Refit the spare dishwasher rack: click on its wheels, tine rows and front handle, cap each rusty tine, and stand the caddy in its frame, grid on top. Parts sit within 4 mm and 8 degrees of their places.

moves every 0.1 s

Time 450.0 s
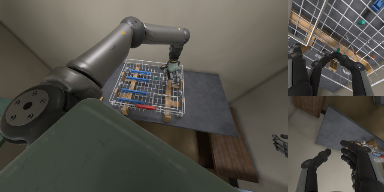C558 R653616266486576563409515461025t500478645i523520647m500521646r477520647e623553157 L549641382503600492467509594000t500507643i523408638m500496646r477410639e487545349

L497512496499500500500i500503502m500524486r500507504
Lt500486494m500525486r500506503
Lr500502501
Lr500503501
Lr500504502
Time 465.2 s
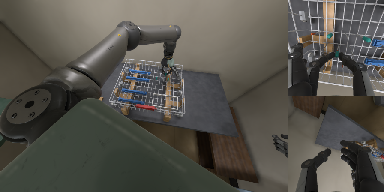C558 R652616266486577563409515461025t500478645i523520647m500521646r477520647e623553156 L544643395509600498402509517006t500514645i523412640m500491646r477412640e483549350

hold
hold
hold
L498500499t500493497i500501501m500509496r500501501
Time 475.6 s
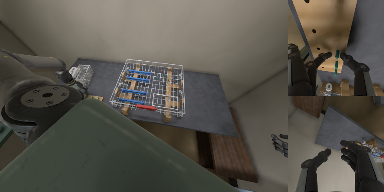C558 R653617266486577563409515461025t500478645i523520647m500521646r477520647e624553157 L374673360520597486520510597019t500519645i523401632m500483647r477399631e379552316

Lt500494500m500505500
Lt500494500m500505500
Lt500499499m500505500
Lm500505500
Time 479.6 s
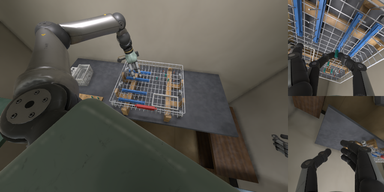C558 R653616266486577563409515461025t500478645i523520647m500521646r477520647e623552157 L488629392524597494484510598005t500513645i523412640m500491646r477407637e416547348

L559503516501495499500
L560503516500495499500
L558505515500494499500
L559506516501494499500t500495498i500502501m500508497r500501500
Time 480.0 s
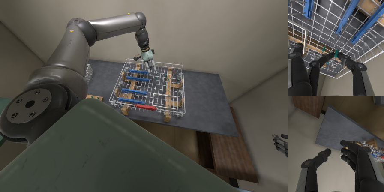C558 R653616266486577563409515461025t500478645i523520647m500521646r477520647e623552156 L514630399525597496476511596005t500513645i523412640m500491647r477406636e440548355

L557506515501495499500t500494498i500503502m500510496r500502501
L551507513500496500500t500493497i500505503m500511495r500503502
L541509511501496500500t500492497i500505503m500512495r500507504
L527509508m500513494
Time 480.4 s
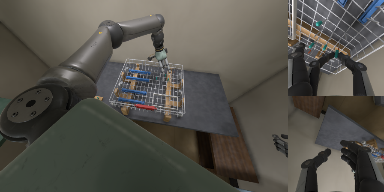C558 R652616266486577563409515461025t500478645i523520647m500521646r477520647e622552156 L537634405526597497470511595004t500513645i523416642m500491646r477409638e467550355

L513508504501499499500i500503501r500507504
L503504501t500493497i500502501m500511495r500507504
L498501500t500496498m500506497r500506503
Lt500496499i500498499m500505498r500502501
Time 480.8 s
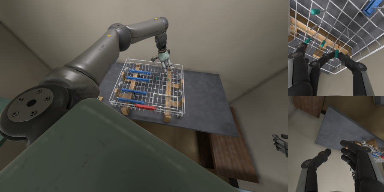C558 R652616266486577563409515461025t500478645i523520647m500521646r477520647e623552156 L541637407526596498469510594004t500513645i523419644m500492646r477418643e473552353

Li500496498r500497498
Lt500496499i500495497r500495497
Li500495497r500495497
hold
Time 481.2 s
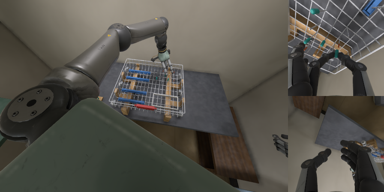C558 R652616266486577563409515461025t500478645i523520647m500521646r477520647e623552156 L541637407526596498469510595005t500513645i523415641m500491646r477415641e473552353

hold
L497499499
L496499499
hold
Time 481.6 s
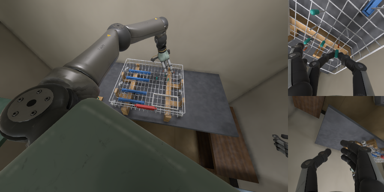C558 R652616266486577563409515461025t500478645i523520647m500521646r477520647e623552156 L540637407526596498469510594005t500513645i523413640m500491646r477413640e473552353

hold
L498500498
L498502499500500501500
L498503500500500502500
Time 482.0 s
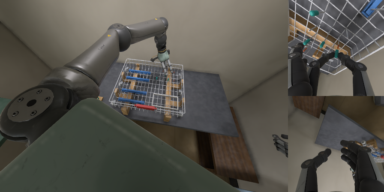C558 R653616266486577563409515461025t500478645i523520647m500521646r477520647e623552156 L540637407525597498469510594005t500513645i523413640m500491646r477413640e473552353

L498504499500500502500
L497504499500500502500
L497503499500500502500
hold
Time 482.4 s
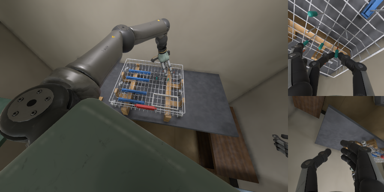C558 R652616266486577563409515461025t500478645i523520647m500521646r477520647e623552156 L540639407522597498468509594005t500513645i523413640m500491646r477413640e477553352

hold
L498499499
hold
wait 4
L499499498
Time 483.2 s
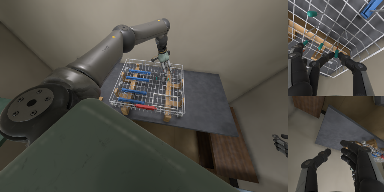C558 R652616266486577563409515461025t500478645i523520647m500521646r477520647e623552156 L540639407522597498468509594005t500513645i523413640m500491646r477413640e477553352

hold
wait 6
L498500499
L498503499
L498505498
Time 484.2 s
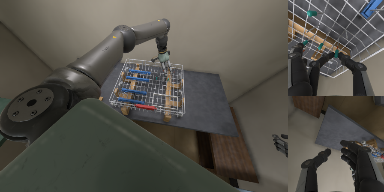C558 R652616266486577563409515461025t500478645i523520647m500521646r477520647e623552156 L540640407522597498469509595005t500513645i523413640m500491646r477413640e478553352

L498505498
L498503499
L498503499
L499504499
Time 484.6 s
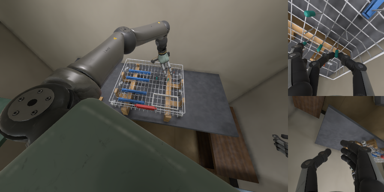C558 R652616266486577563409515461025t500478645i523520647m500521646r477520647e623552156 L540642407522597498468509594005t500513645i523413640m500491646r477413640e478554352

L499505498
L498504498
L497502499
hold
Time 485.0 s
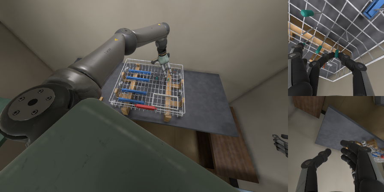C558 R652616266486577563409515461025t500478645i523520647m500521646r477520647e623552156 L540644407522597498468509594005t500513645i523413640m500491646r477413640e479555351

hold
L498500498t500495498i500499499m500508497r500499499
L498501498i500501500r500500501
Lt500498499i500501500m500503499r500500501
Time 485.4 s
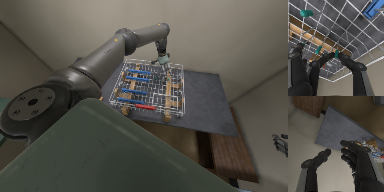C558 R652616266486577563409515461025t500478645i523520647m500521646r477520647e623552156 L540644407522597498468509594005t500513645i523413640m500491646r477413640e479555351

Lt500501500i500500501m500499500r500501500
Li500499500r500501500
Lt500501500m500499500
Lt500501500m500499500
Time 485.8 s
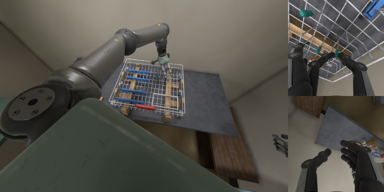C558 R652616266486577563409515461025t500478645i523520647m500521646r477520647e623552156 L540644407522597498468509594008t500515645i523413641m500489647r477414641e479555351

Lt500503500m500497500
L498500499t500504500m500496500
Lt500503500i500498499r500498499
Lt500501500i500492494r500491494
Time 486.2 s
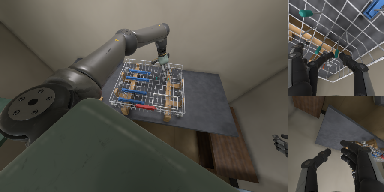C558 R652616266486577563409515461025t500478645i523520647m500521646r477520647e623552156 L540644407522597498468509594014t500518645i523412640m500486647r477413640e479556351

L498497498i500489492r500489492
L499490496i500489492m500499500r500489492
L499484495i500492494r500492494
L499488496i500495496r500495496
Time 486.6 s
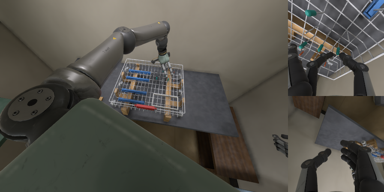C558 R652616266486577563409515461025t500478645i523520647m500521646r477520647e623552156 L540641406522597498468509594015t500518645i523401632m500485647r477401632e477554352

Li500497497r500496497
hold
L498499499t500497500m500502500
Lt500494500m500506500
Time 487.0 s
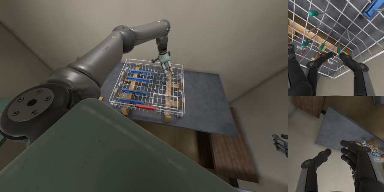C558 R652616266486577563409515461025t500478645i523520647m500521646r477520647e623552156 L541640406522597498468509594015t500517645i523398629m500485647r477397629e477553352

hold
Lt500494500m500506500
Lt500494500m500506500
Lt500494500m500506500
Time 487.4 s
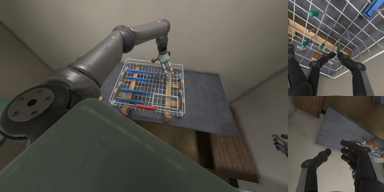C558 R652616266486577563409515461025t500478645i523520647m500521646r477520647e623552156 L540640406522597498468509594002t500511645i523398629m500492647r477397629e477553352

L498500499t500498499m500502499
L498502498t500493497i500502502m500509496r500502501
L498505498t500488494i500504503m500518491r500504504
L498507498t500482492i500506505m500525486r500506505
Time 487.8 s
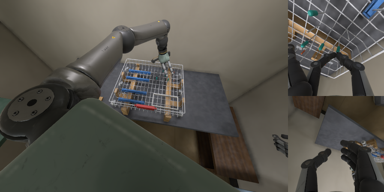C558 R652616266486577563409515461025t500478645i523520647m500521646r477520647e623552156 L540640407522597499468509594000t500508645i523399630m500495646r477399631e477553352

L498509498t500483492i500506505m500525486r500506505
L498511497t500484492i500506505m500524486r500506505
L498513496i500507505r500506505
L498515496t500488494i500507504m500520489r500507505
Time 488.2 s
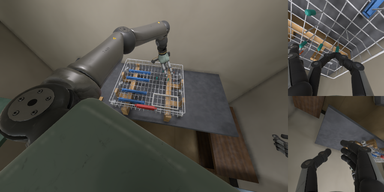C558 R653616266486576563409515461025t500478645i523520647m500521646r477520647e623552157 L541641408523597500468508594000t500506643i523406636m500495646r477405636e478554353

L498518496t500492497i500507504m500515493r500505503
Lt500496499i500506503m500509496r500500499
Lt500497500i500500501r500498499
Li500497499r500499499
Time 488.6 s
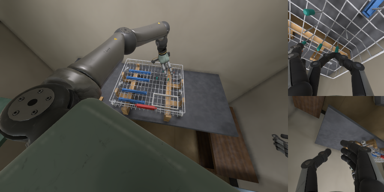C558 R653616266486576563409515461025t500478645i523520647m500521646r477520647e623552158 L541641409523597500468508595000t500505643i523413640m500493646r477409638e479555353

L498517494i500495497r500499499
Li500496498r500496497
Li500497498
L498515494r500495496
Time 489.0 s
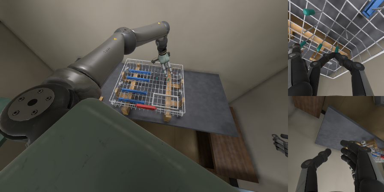C558 R653616266486576563409515461025t500478645i523520647m500521646r477520647e624552158 L541641408523597500468508595000t500505642i523406637m500493646r477407637e479555353

L498506494t500502501i500497497m500505498r500496497
L497495494t500503501i500493494m500502499r500495495
L491487494t500508501i500489491m500494500r500492493
L481480493500501500500t500511501i500491493m500490500r500495496
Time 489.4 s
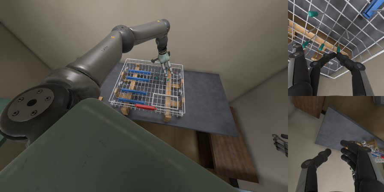C558 R652616266486577563409515461025t500478645i523520647m500521646r477520647e622552156 L539639406522598498469509595000t500509644i523407637m500493646r477403634e474552353

L464479493503505500500t500513501m500487501r500493494
L449484493506510501500t500511501i500496497m500489501r500496496e440487509
L439488493508513501500i500496496
L438491492508515502500t500504500i500497497
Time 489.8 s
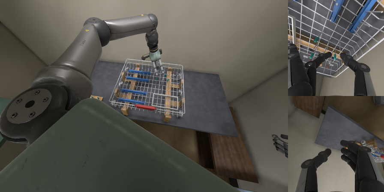C558 R652616266486576563409515461025t500478645i523520647m500521646r477520647e623552156 L520632404521598504481500598024t500521645i523401632m500480647r477398630e448548356

L437494492507515503500i500497497
L437495491507514503500
L436496489506514503500
L436496487505514503500
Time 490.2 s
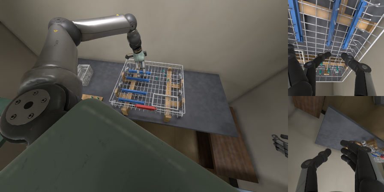C558 R653617266486576563409515461025t500478645i523520647m500521646r477520647e623552156 L492630400518598510503489599027t500523645i523398629m500479647r477398629e420546350

L435498486504514503500
L437500484503514503500
L436501483502514504500
L438502481501514504500
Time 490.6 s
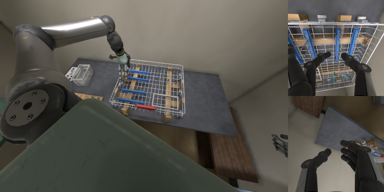C558 R653616266486576563409515461025t500478645i523520647m500521646r477520647e623552157 L464629394516598512525484596027t500523645i523398629m500479647r477398629e399547338

L439505479500515504500
L440508478498515504500
L441512477497514503500
L442516476496514503500
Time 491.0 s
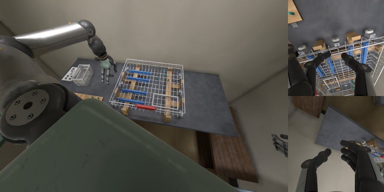C558 R653616266486577563409515461025t500478645i523520647m500521646r477520647e624552157 L438633384513599507546488588027t500523645i523398629m500479647r477398629e384549323

L444521474495514503500
L446525474494515503500e488505480
L449528474492515502500e492505486
L451531474492515502500e495504492
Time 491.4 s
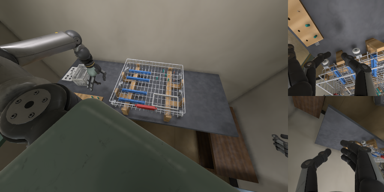C558 R653616266486577563409515461025t500478645i523520647m500521646r477520647e624552157 L414643373509599494565498576027t500523645i523398629m500479647r477398629e378551314

L453533473491514502500e499503496
L454533473491514501500
L460531477492513500500
L467528480493511500500
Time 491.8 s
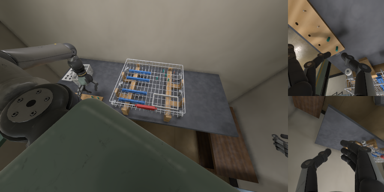C558 R653616266486577563409515461025t500478645i523520647m500521646r477520647e624552157 L394658361505598479579509560027t500523645i523398629m500479647r477398629e378552314

L478522487496507500500
L488516493
L494508496
L498502498
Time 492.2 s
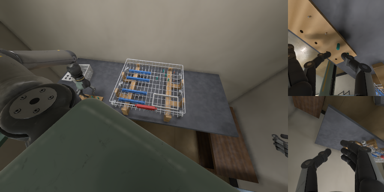C558 R653616266486577563409515461025t500478645i523520647m500521646r477520647e624552157 L387665357504597475583511555027t500523645i523398629m500479647r477398629e379552316

hold
hold
hold
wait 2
L501499499
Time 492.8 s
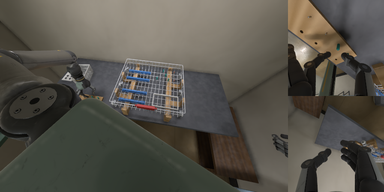C558 R653616266486577563409515461025t500478645i523520647m500521646r477520647e624552157 L387666357504597475583511555027t500523645i523398629m500479647r477398629e379552316

hold
L501500500
hold
L500499499
L499500499t500498500m500502500
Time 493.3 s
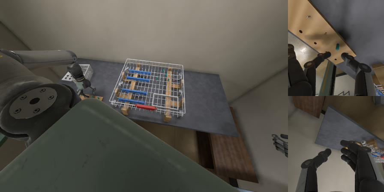C558 R653616266486577563409515461025t500478645i523520647m500521646r477520647e624552157 L388666357504597475583511555027t500523645i523398629m500479647r477398629e379552316

L498507501499500500500t500498499m500505498
L498515502t500492498i500503503m500512496r500503503
L499516502t500499500i500499500m500502500r500499500
L499512501t500500501m500498501
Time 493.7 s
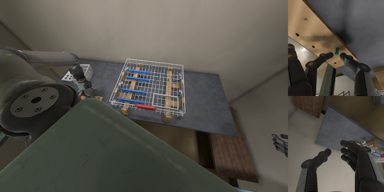C558 R653616266486577563409515461025t500478645i523520647m500521646r477520647e624552157 L387671358504596474583511555015t500519644i523398630m500486645r477398630e382553320

L499506499i500499499r500499499
hold
Lr500499499
L500500499i500498498m500499500r500497497
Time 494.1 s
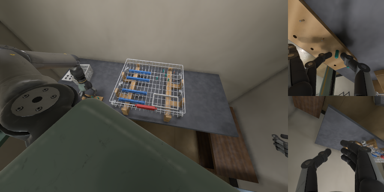C558 R653616266486577563409515461025t500478645i523520647m500521646r477520647e624552157 L387672358504597474583511555022t500521645i523399631m500482646r477400631e382554321

Lr500497497
hold
L499499499
Lt500498500i500498498m500501500r500498498
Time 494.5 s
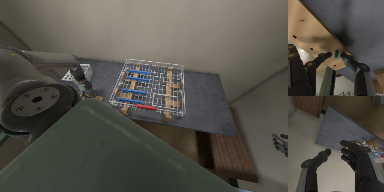C558 R653616266486577563409515461025t500478645i523520647m500521646r477520647e624552157 L387673358504597474583511555023t500521645i523399631m500481646r477400631e382554321

Lt500494500m500505500
hold
Lt500494500i500498498m500505500
Lt500494500m500505500
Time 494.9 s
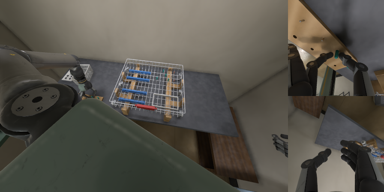C558 R653616266486577563409515461025t500478645i523520647m500521646r477520647e624552157 L387673358504597474583511555012t500516645i523399631m500486647r477400632e382554321

Lt500494500m500505500
Lt500499499m500505500
Lt500500499m500502500
Lt500495498i500498498m500505498r500498498
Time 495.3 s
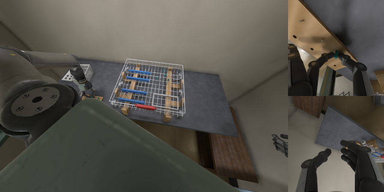C558 R653616266486577563409515461025t500478645i523520647m500521646r477520647e624552157 L387673358504597474583511555008t500514645i523400631m500489647r477400632e382554321

Lt500491497i500501501m500509496r500501500
Lt500489496i500505504m500513494r500504503
Li500507505r500506505
Li500507506r500505504
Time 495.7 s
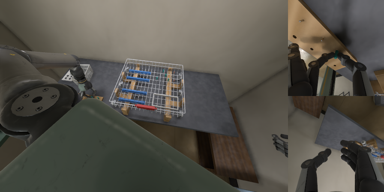C558 R653616266486577563409515461025t500478645i523520647m500521646r477520647e624552157 L387673358504597474583511555005t500512645i523406636m500490646r477407638e382554321

Li500507505r500503502
Li500507504r500503502
Li500507504
Li500506503r500503502
L499498499i500507504
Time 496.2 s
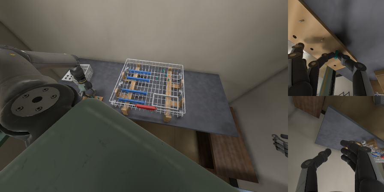C558 R653616266486577563409515461025t500478645i523520647m500521646r477520647e624552157 L387673358504597474583511555005t500512645i523414641m500490646r477411640e382554321

L499496499
L499491499i500506503
L499485498
L503480500
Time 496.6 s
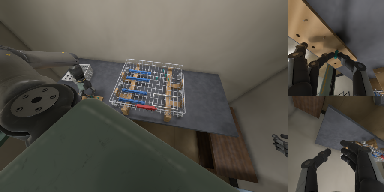C558 R653616266486577563409515461025t500478645i523520647m500521646r477520647e624552157 L387669358504597474583511555005t500512645i523421645m500490646r477413641e381553319

L512477503501499500500
L524473507503496500500
L536469511506493499500
L544466514507491498500
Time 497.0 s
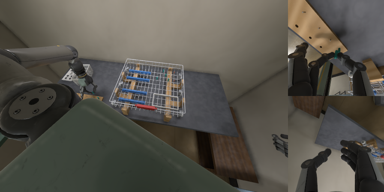C558 R653616266486577563409515461025t500478645i523520647m500521646r477520647e624552157 L397658362506598480579508560005t500512645i523422645m500490646r477413641e378551314

L547466515507490498500
L550466515507489498500
L551467515507489497500
L552470514507489497500
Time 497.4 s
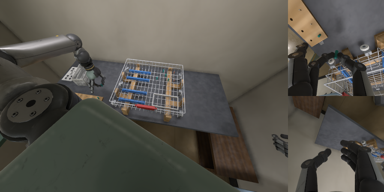C558 R653616266486577563409515461025t500478645i523520647m500521646r477520647e624552157 L419643369511599492569498573005t500512645i523422645m500490646r477413641e377550314

L554473514506490497500
L556476513504490497500
L557480512503489497500
L559484511503489496500
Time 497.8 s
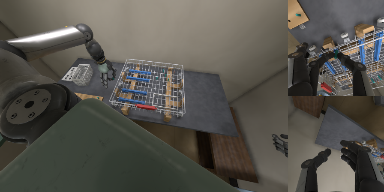C558 R653616266486577563409515461025t500478645i523520647m500521646r477520647e624552157 L443633376515599502556490582005t500512645i523422645m500490646r477413641e383549323

Re500500500 L560487510502490496500e526493530
L561490509501490497500e532492533
L561493508500490497500e536492533
L562497506499490497500e540495533
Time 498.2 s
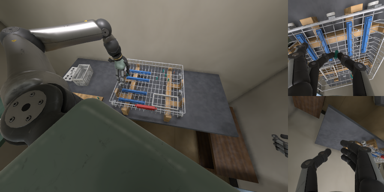C558 R653616266486577563409515461025t500478645i523520647m500521646r477520647e623553157 L470629380519598507542486589005t500512645i523422645m500490646r477413641e396546336

L563498505498489497500e543494531
L562501503497489497500
L562500502496490497500
L562500500495490497500
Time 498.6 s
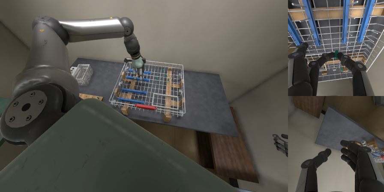C558 R653616266486577563409515461025t500478645i523520647m500521646r477520647e623553157 L499628382522597506527488596005t500512645i523422645m500490646r477413641e417544349

L561502499495490498500
L562503498494490498500
L561504496493490498500
L561504496493490499500
